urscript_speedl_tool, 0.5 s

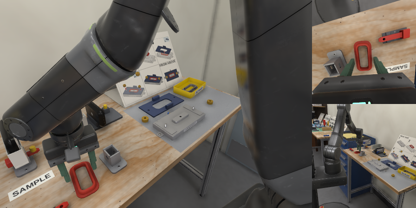R -194 403 303, 0 100 0, -82 0 -57, 58. Base. Camera 440, 1 53 85, 100 -2 0

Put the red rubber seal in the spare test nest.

speedl(in_tool([-0.001, 0.000, 0.037, 0.00, 0.00, 0.00]), a=5)
rq_move(121)
set_base([0.000, 0.000, 0.000])
